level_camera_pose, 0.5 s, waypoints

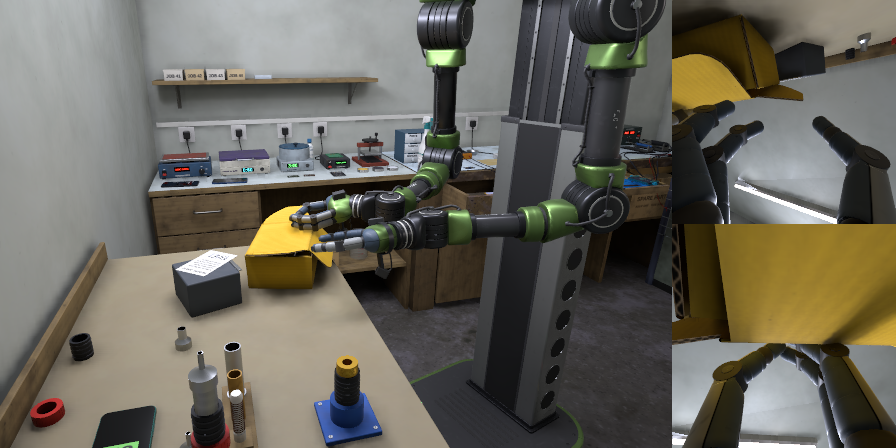R -100 371 1065, -95 18 -27, 30 23 -92, 0, tips 0 -7 145, 12 3 146, -12 2 146. L -26 364 878, -97 19 14, -19 -26 -95, 69, tips 0 41 146, 12 -60 144, -12 -30 146. Base. Camera 485, 0 34 94, 100 0 0
R475593516405518473530523408000t500500500i500500500m500500500 L493591469403519514481474405069t500500500i500500500m500500500 B500500500

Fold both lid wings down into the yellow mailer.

R475594516405518473530524408000t500501499 L502581472411544508475467409045t500491500i500529503
